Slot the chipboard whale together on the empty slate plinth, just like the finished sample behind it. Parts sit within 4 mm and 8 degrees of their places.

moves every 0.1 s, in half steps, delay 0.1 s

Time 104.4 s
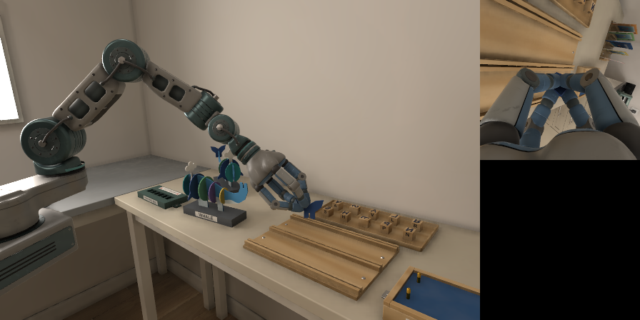C513 R532570424569566470514447416003t500490657i510500657m500511656r489500656e432482446

R471484518502464501500
R472484516501464498500e461474470
R473484516501464498500e468480470
R473484518502464501500e477482469
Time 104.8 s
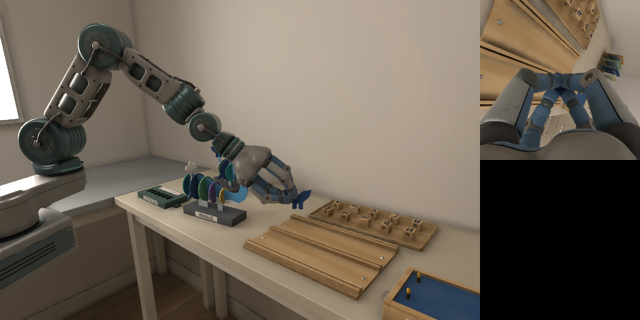C513 R526566429575566489535447423003t500490657i510500657m500511656r489500656e424475440

R473486516502464501500e481484468
R474488515500462500500
R473486516500462500500
R473486516502462501500
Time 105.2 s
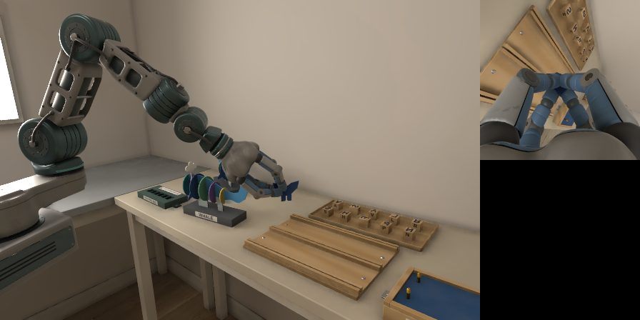C513 R519563433575565510554447435003t500490657i510500657m500511656r489500656e419471434

R473488516502464501500
R473488516500464500500i463499469r536499472
R473488518500462500500
R470486520502462501500
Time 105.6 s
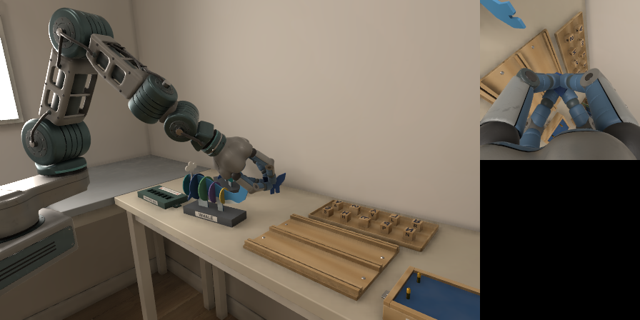C513 R513559438570565529570446452003t500490657i510500657m500511656r489500656e417470428

R470486520502462501500
R468486521500462500500
R466486520500462500500
R465486524500464500500
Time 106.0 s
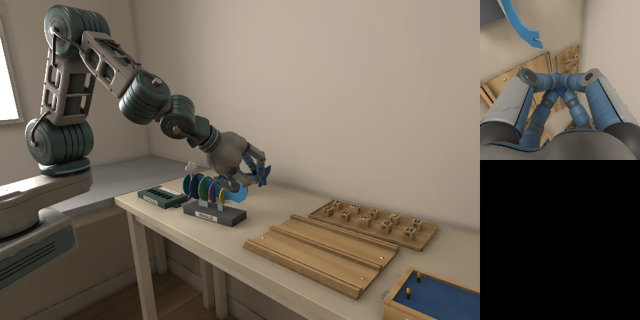C513 R506556443560564548580446473003t500490657i510500657m500511656r489500656e418469423

R464490526502468501500t500526483i463499468m499464472r536499472
R464494526502474501500
R473502518500486500500
R484508511
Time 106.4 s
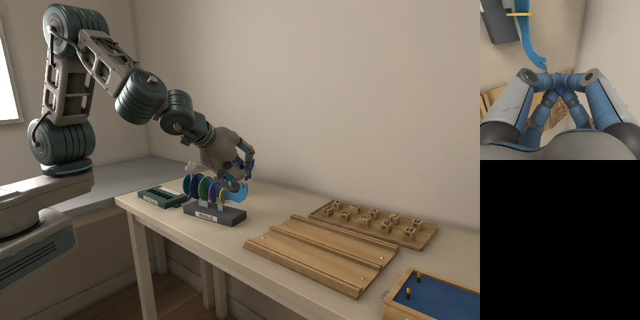C513 R498553449547564561584446492003t500490657i510500657m500511656r489500656e418469421

R492508506
hold
hold
hold
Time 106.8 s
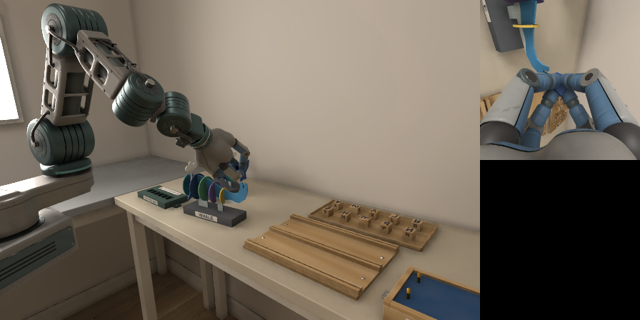C513 R496555450546564561584446494003t500490657i510500657m500511656r489500656e417469422

R501506503501500503500
R501512503
R502516501502498501500i463499468m499464472r536499472
R500516500i463499468m499464472r536499472
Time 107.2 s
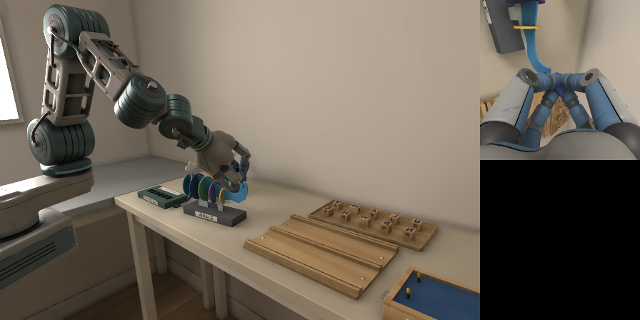C513 R496556451545564562584447493003t500490657i510500657m500511656r489500656e418470421

R500514500i463499468m499464472r536499472
R500512500i463499468m499464472r536499472
R500512500i463499468m499464472r536499472
R500514500i463499468m499464472r536499472
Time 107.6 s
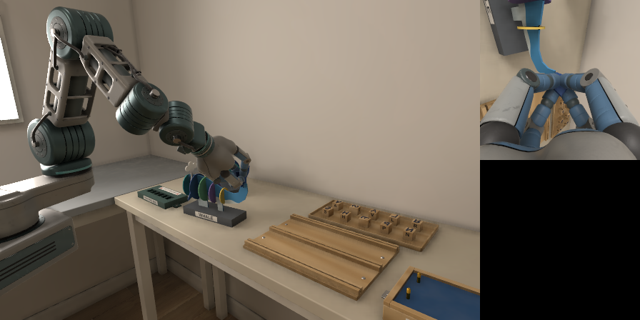C513 R496559451545564563584446494003t500490657i510500657m500511656r489500656e420471420

R501514503i463499468m499464472r536499472
R501512503i463499467m499464472r536499472
R501510503497502501500i463499467m499464472r536498472
R503508503495502503500i463499467m499464472r536498472
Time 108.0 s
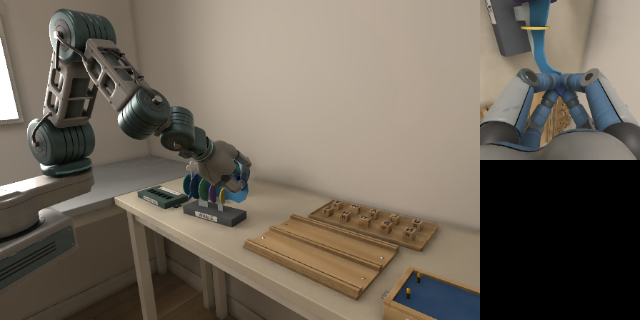C513 R496562451545564562584447494003t500490657i510500657m500511656r489500656e422472419

R503506505497500503500i463499468m499464472r536498472
R501506503i463498468m499464472r536498472
R500504500497500501500i463498467m499464472r536498472
Ri463498467m499464472r536498472
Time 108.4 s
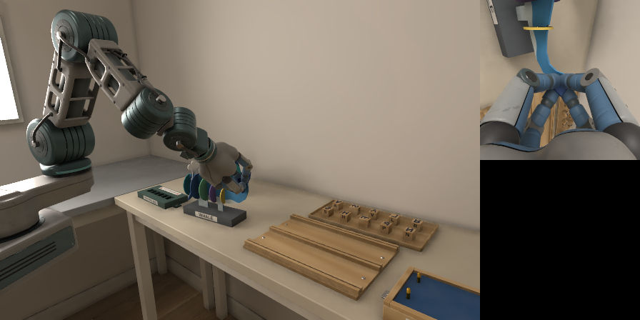C513 R496564452544566561585448494002t500490657i510500657m500511656r489500656e422472420

R499500502500500500500i463498467m499464472r536498472
Rt499525483i463498467m499464472r536498472
Ri462498467m499464472r536498472
Ri462498467m499464472r536498472
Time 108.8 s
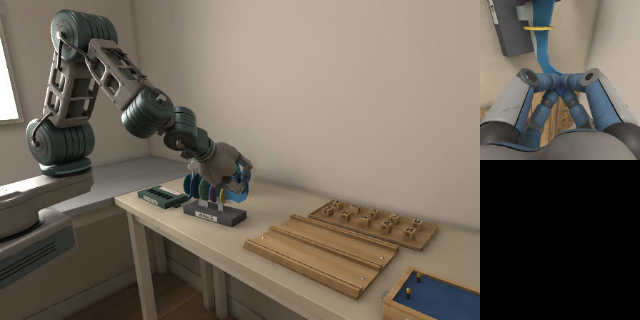C513 R496564452544566561585448495002t500490657i510500656m500511656r489500656e422472421

Ri462498467m499464472r536498472
Rt500523485i465498471m499467475r533498475
Rt500511494i483499489m499484491r516499491
Rt500499500i501500500m500501500r499500500
Rt500497500i502500500m500503500r497500500
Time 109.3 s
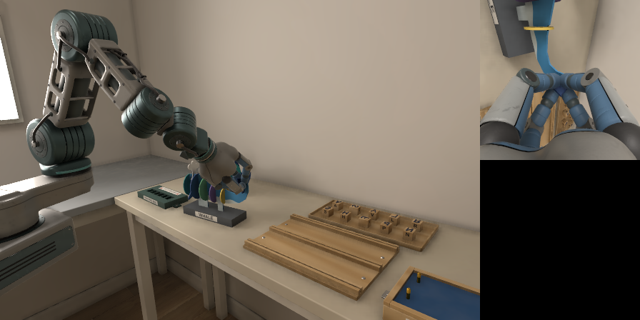C513 R496564452544566561585448495004t500489657i511500657m500512656r488500657e422472421

R500500500t500496500i504500500m500504500r496500500
Rt500486500i513500500m500513500r487500500
Rt500474500i528500499m500528500r473500500
Ri524500500m500522500r479500500
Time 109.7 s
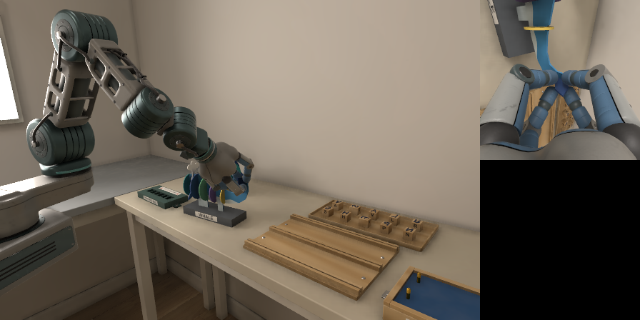C513 R496564452544566561585448495024t500478657i520500657m500522657r478500657e422472421

Rt500488500i514500500m500513500
Rm500503500r496500500
hold
hold
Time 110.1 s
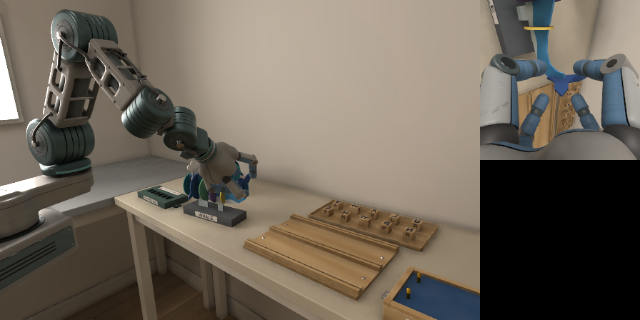C513 R496564452544566561585448495059t500461657i539500657m500539657r461500657e422472421

hold
hold
hold
R497494495
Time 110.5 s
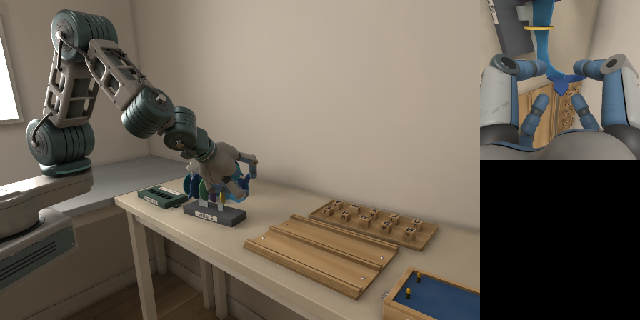C513 R496564452544566561585448495059t500461657i539500657m500539657r461500657e422472421

R492484491
R487470483
R481454475
R477438469
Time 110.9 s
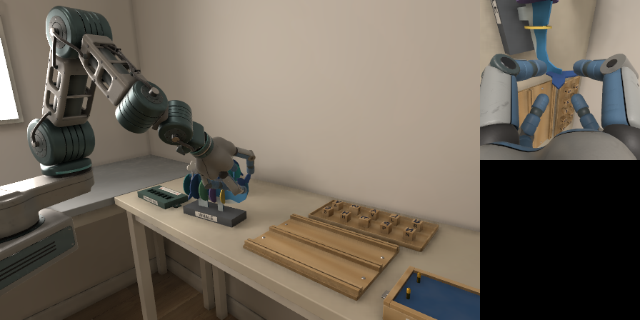C513 R494559449544566560585448495059t500461657i539500657m500539657r461500657e420471421

R475424466
R479424470
R483432475
R485446480
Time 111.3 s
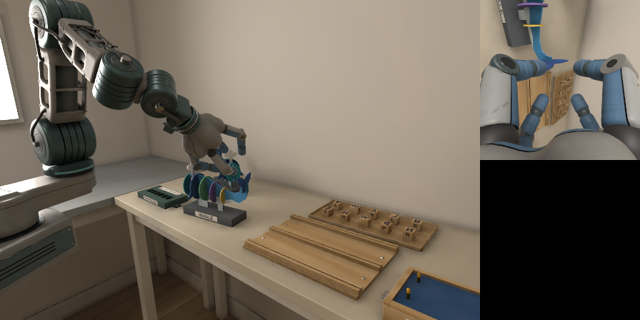C513 R489544442545566560585448494059t500461657i539500657m500539657r461500657e411465422

R490460486
R495478490
R499492496
hold
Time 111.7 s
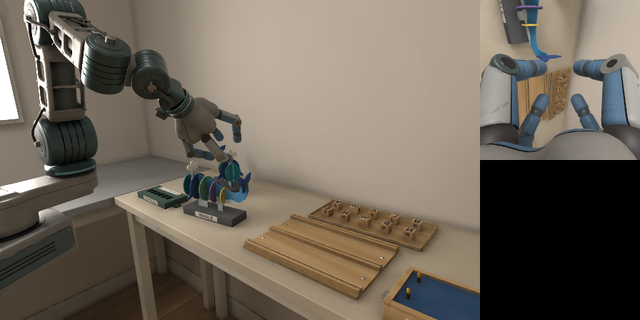C513 R487536439544566560585448495059t500461657i539500657m500539657r461500657e407463424

hold
hold
hold
hold
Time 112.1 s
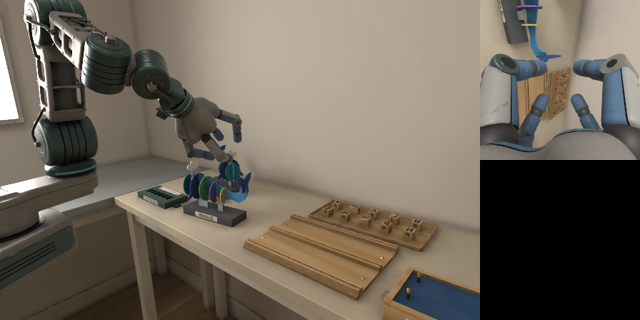C513 R488536439544566561585448495059t500461657i539500657m500539657r461500657e408463423

hold
hold
hold
hold
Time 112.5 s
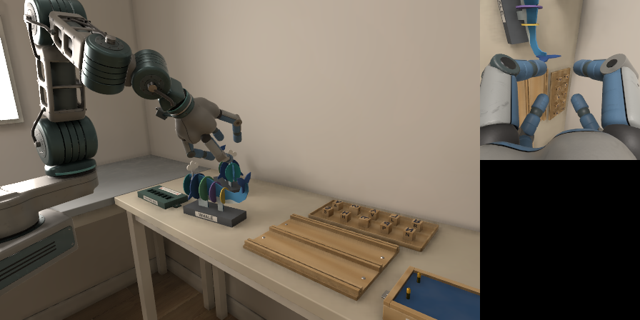C513 R488536439544566561585448495059t500461657i539500657m500539657r461500657e408463423

done
